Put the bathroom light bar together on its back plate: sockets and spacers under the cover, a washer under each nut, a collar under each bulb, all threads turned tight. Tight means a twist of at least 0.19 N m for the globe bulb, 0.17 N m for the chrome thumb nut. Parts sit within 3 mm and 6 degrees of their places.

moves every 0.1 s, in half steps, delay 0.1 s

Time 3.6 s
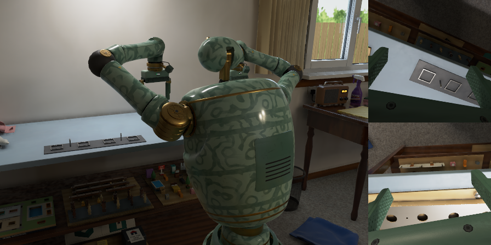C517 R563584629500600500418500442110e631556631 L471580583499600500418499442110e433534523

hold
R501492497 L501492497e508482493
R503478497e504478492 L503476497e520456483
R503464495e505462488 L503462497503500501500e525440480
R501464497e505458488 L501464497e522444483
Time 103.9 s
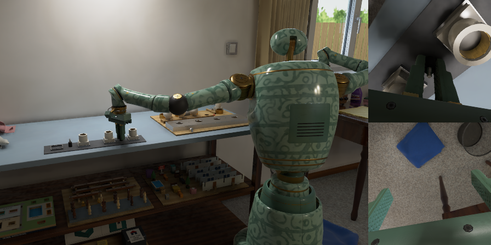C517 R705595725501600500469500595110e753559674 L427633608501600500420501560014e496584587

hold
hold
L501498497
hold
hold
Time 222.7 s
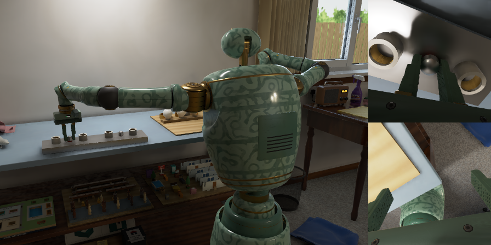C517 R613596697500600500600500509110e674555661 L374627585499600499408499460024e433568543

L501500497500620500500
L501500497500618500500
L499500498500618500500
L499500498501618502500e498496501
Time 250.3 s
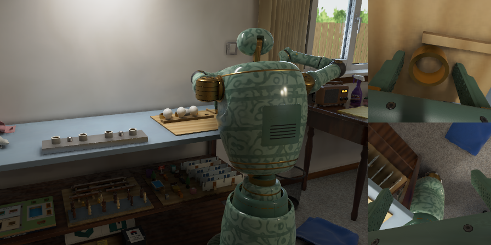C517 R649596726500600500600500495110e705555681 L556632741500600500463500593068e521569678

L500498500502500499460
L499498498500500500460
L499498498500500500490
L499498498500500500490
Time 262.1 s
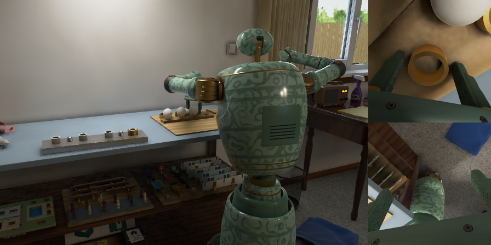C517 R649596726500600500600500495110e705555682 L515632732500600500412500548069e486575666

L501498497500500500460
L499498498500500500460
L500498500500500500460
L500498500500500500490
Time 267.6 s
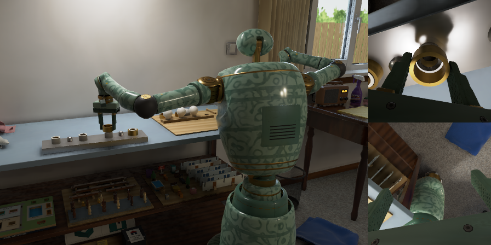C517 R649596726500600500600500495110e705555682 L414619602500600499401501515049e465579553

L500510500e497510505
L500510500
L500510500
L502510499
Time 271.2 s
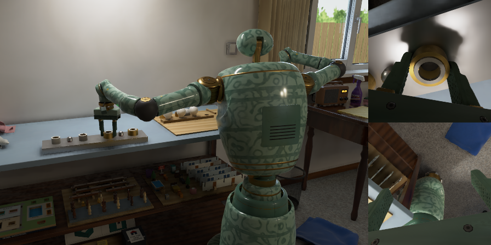C517 R649596726500600500600500495110e705555682 L414627602501600498401501515054e466582553

hold
hold
hold
L500482500
L500464500
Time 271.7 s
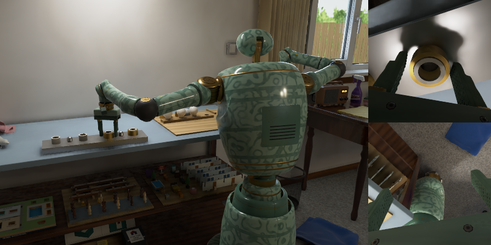C517 R649596726500600500600500495110e705555682 L414627602501600498401501515061e466582554

L506444505
L514434512e492474507
L535446537e489478512
L556466566e488478514
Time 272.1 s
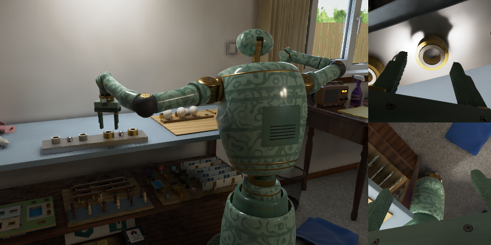C517 R649596726500600500600500495110e705555682 L415616603501600498401501514061e465577554

L574482584e484480522
L580492590502500499511e481484527
L584496593e476484539
L584496595e473484546
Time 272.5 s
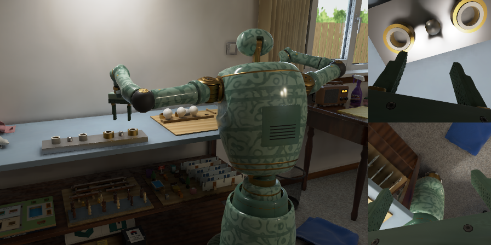C517 R649596726500600500600500495110e705555682 L430612620500600499401500515061e462573558

L587498597e468488565
L584496593
L584496593
L584494595
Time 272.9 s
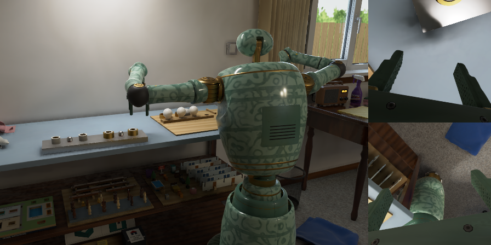C517 R649596726500600500600500495110e705555682 L445611638500600499401500515072e455570570

L584496595
L584496593
L584496595
L584494595e499486618
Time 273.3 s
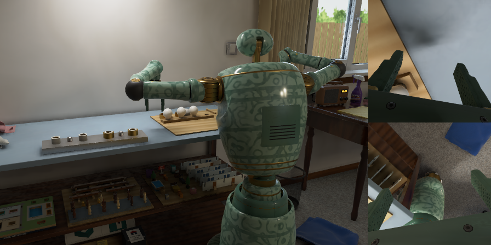C517 R649596726500600500600500495110e705555682 L465610661500600499401500514072e450568592

L584494595
L584494593
L581496592
L575498586
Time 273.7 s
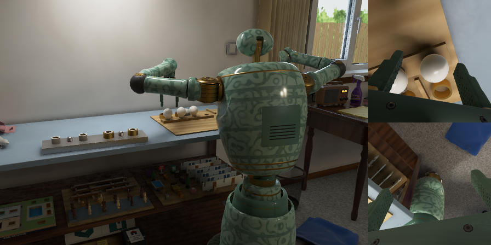C517 R649596726500600500600500495110e705555682 L483609681500600499401500515072e452565617

L559504568
L539510544
L517510522
L504508507
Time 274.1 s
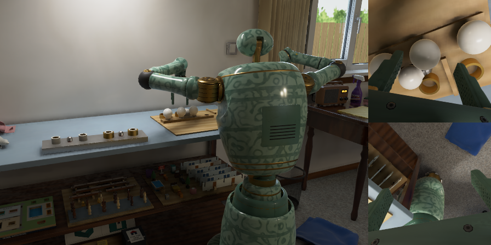C517 R649596726500600500600500495110e705555682 L496610696500600499401500515072e458564635

hold
hold
hold
L502508499
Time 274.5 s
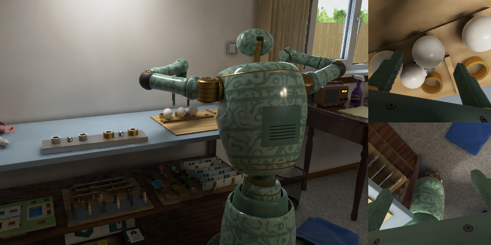C517 R649596726500600500600500495110e705555682 L496611697500600500401500515072e458565636

L502520499
L502538499
L502550499
L501544497
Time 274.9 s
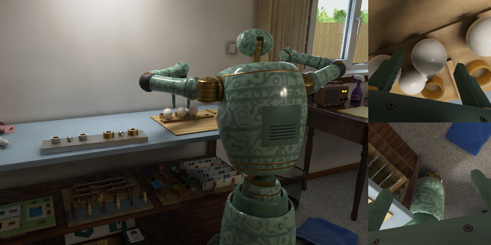C517 R649596726500600500600500495110e705555682 L497617697500600500401500515072e458568636

L499530498
L500516500
hold
L502500499
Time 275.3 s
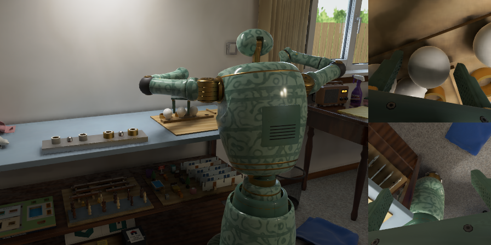C517 R649596726500600500600500495110e705555682 L497623697500600500401500515072e458572636

L501500497500500500460
L499500498500500500460
L499500498500498500460
L500498500500498500490
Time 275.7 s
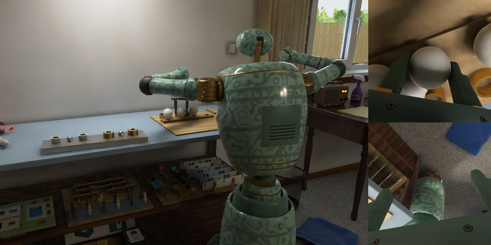C517 R649596726500600500600500495110e705555682 L497624697500600500401500515052e458572636

L500498500500500500490
L500498500500500500490
hold
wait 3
L499484498
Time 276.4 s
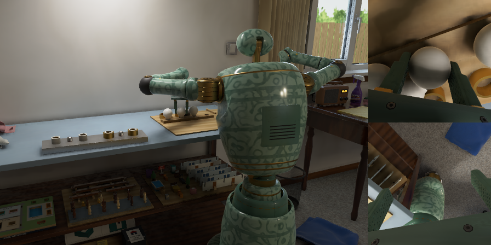C517 R649596726500600500600500495110e705555682 L497624697500600500401500514052e458572636

L499464496
L495432491500494500500
L488410483500482500500
L472406465500464500500
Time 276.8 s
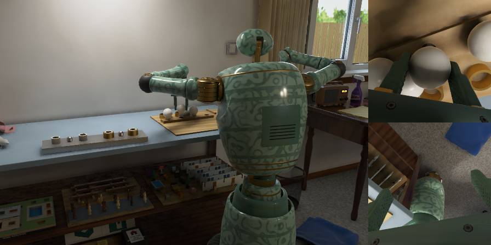C517 R649596726500600500600500495110e705555682 L497618696500600500401500513052e458567635

L454416447498448501500
L441436432498438501500
L434456422498434501500
L428476418498434501500
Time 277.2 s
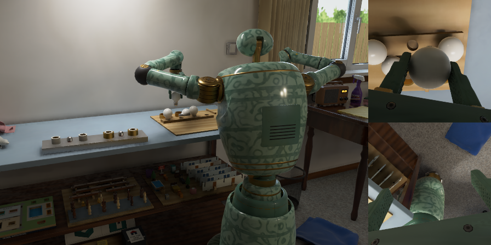C517 R649596726500600500600500495110e705555682 L488598686500600501403500477052e454557623

L428486416498434501500
L428494416497434499500
L425498414498432501500
L425502414498432501500
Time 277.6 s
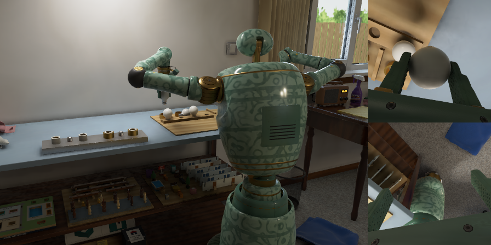C517 R649596726500600500600500495110e705555682 L472594669500600501425501434052e450558602

L425502414498434501500
L426502416498434501500
L426502416498434501500
L425500414498434501500
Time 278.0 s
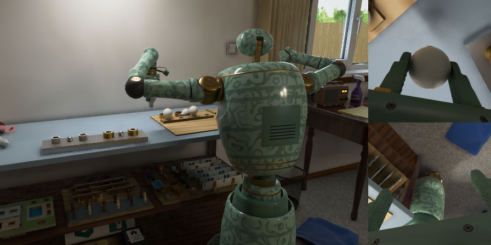C517 R649596726500600500600500495110e705555682 L457594651500600501465501406052e451567584

L425500414498434501500
Re499500498 L425502414498432501500e525500433
L425502414498432501500e528490437
L427502414498434501500e528482443
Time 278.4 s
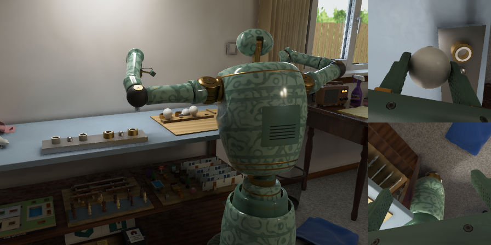C517 R649596726500600500600500495110e705555682 L441595633500600501513500401052e456572570

L425504414498434501500e528478449
L425508414498434501500e526478456
L428516416499438503500e525480461
L431536421499452503500e521486468
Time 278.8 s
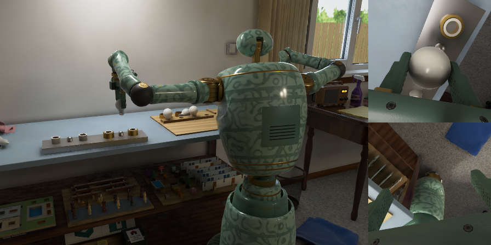C517 R649596726500600500600500495110e705556682 L425596615501600500559499419052e461568558

L439550433501470502500e518492476
L459552456501486502500
L480544477
L493526492
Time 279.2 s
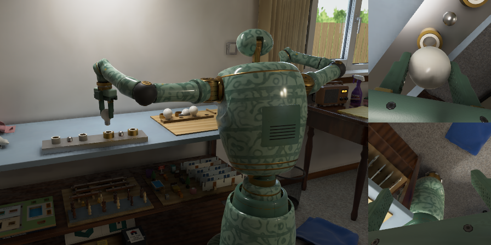C517 R649596726500600500600500495110e705556682 L413605601500600500577500437052e465566553

L499512498500500500500
L500506500
L500504500
hold
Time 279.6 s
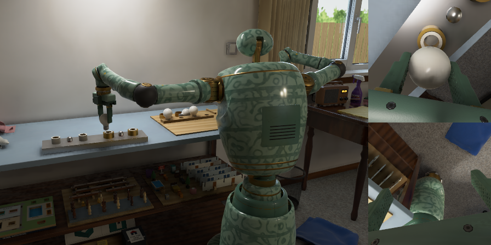C517 R649596726500600500600500495110e705556682 L412609600500600500577500437052e465567553

hold
hold
L503500501
L506502505
L508504506
